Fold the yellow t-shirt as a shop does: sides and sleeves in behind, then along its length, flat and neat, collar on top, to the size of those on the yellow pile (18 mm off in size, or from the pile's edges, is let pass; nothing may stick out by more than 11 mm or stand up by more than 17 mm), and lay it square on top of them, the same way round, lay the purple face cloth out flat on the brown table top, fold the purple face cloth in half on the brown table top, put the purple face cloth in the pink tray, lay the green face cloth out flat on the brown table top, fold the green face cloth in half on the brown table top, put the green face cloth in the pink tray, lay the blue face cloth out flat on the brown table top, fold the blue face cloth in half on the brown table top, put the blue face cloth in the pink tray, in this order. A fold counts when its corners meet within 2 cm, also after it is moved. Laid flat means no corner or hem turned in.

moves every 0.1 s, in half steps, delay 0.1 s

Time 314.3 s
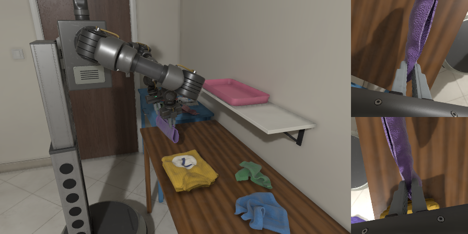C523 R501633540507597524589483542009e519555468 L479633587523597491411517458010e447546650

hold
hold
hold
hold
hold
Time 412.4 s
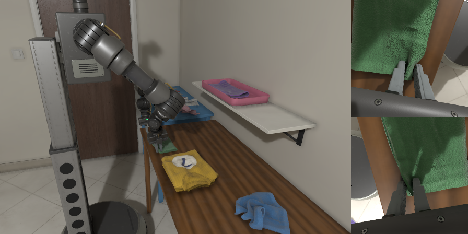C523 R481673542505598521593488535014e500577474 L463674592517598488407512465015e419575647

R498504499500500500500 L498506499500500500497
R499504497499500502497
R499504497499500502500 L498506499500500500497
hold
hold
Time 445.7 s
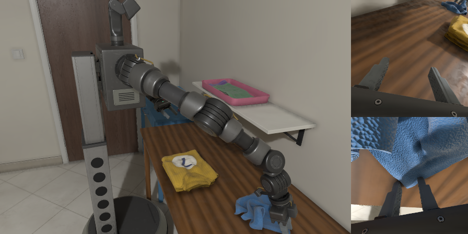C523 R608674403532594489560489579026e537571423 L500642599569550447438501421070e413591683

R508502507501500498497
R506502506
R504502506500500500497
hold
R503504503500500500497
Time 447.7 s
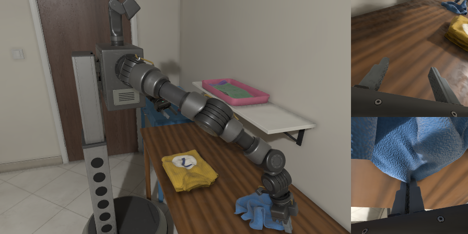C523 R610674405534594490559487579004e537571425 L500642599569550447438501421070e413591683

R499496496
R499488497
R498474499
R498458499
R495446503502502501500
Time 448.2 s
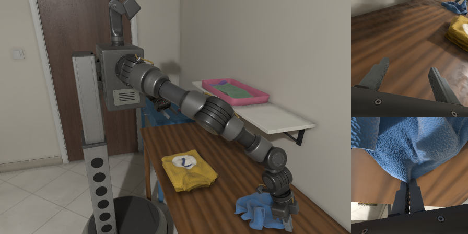C523 R610670405533594489559488579004e537569423 L501642599568550447438501421070e413591684

R487438506504504501500
R480436510504506501500
R472436514506506502500
R466436518506506502500
R464438520506504502500
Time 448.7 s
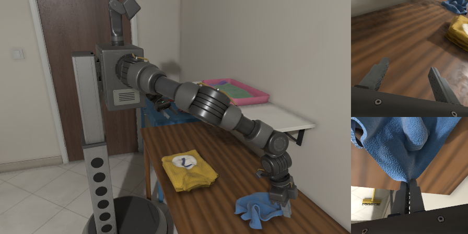C523 R605655407532594491563486577004e531558413 L501642599568550447438501421070e413591684

R466438518506504502500
R469436517506504502500
R475432517506506502500
R480432516506506502500
R484430516506508502500
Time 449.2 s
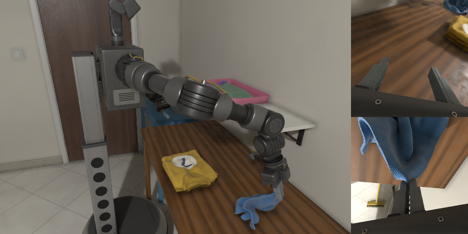C523 R598639412531595494566483573004e522550404 L501642599569550447438501421070e413591684

R485430514506508502500
R487428515507508504500
R485430512507506504500
R487428515507506504500
R487430513506508502500
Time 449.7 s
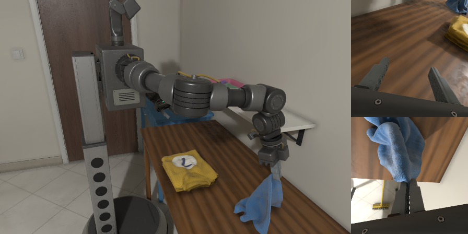C523 R594621415529596497570481569004e517546401 L501642599568550447438501421070e413591684

R489430513506508502500
R490430511506506502500
R492438510505506504500e505472504 Le500500500
R495450509505504504500e503464505
R497456508504504501500e501456504 Le500500500
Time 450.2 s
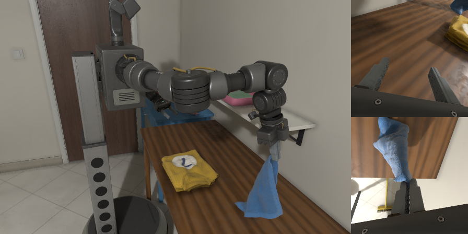C523 R592605418527596500574479564004e516542400 L501642599569550447438501421070e413591683

R497458508504504501500e497458503
R497454508504506501500e498456506
R496460505e500462506
R497470503e499474504
R499484502502502501500e499488502
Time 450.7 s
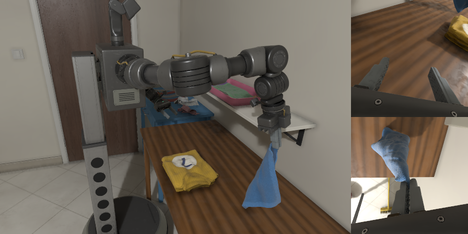C523 R591594419526597502577478561004e516532402 L501642599569550447439501421070e413592684

hold
hold
hold
hold
R498498499 L500498500
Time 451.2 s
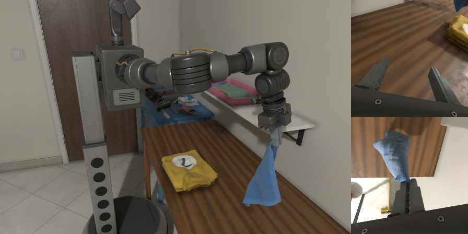C523 R591593420526597503577478560004e516530402 L501642599568550447438501421070e413591683

R498492499e500490500 L500490500e500490500
R500478500e500476500 L500478500e500478500
R500462500e502462501 L500464500e500464500
R500450500e502454501 L499454502e499454502
R500440500e501448503 L499442502e501448503
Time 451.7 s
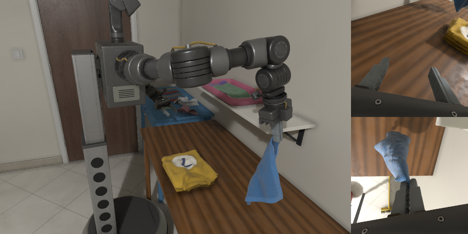C523 R591588419525597503577478560004e516526402 L501636599568550447439501421070e413588684

R500446500e501450503 L498446499e499450502
R500454500e500454500 L500452500e500454500
R500454500e500454500 L500454500e500454500
R500456500e500456500 L500456500e500456500
R500456500e500456500 L500458500e500456500
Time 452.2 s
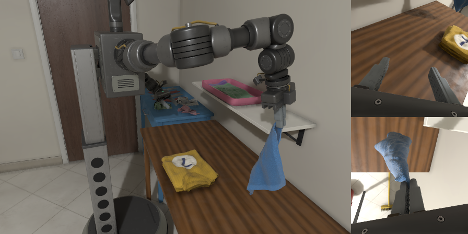C523 R591575419526597503577478560004e516514402 L501623599569550447439501421070e413575684

R500454500e500454500 L500454500e500454500
R500452500e500454500 L500452500e500452500
R499454502e500454500 L500454500e500454500
R498456499e500456500 L500458500e500456500
R500456500e500456500 L500458500e500456500
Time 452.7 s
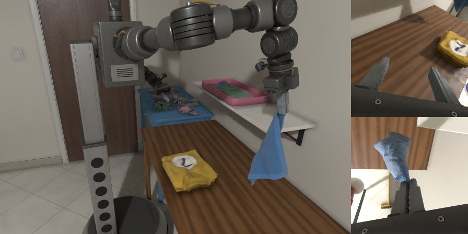C523 R591564420525597502577478560004e516503402 L501612599568550447439501421070e413564684

R500462500e500458500 L500462500e499458497
R500472500e500464500 L500472500e499466497
hold
L498498499
hold
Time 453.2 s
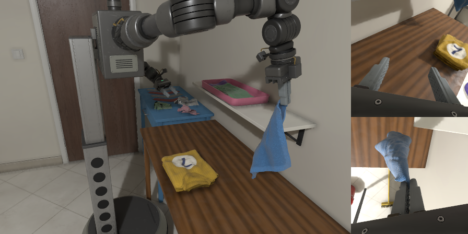C523 R591557419525597502577478560004e516494402 L501606599568550447438501421070e413555683

hold
hold
hold
B493500500
B480500500
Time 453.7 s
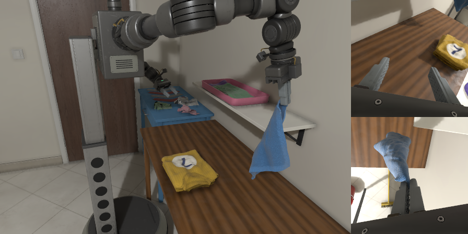C523 R591557419525597503577478560004e516494402 L501606599568550447438501421070e413555683

B464500500
B452500500
R483492494 B446500500
B447500501
B454500501
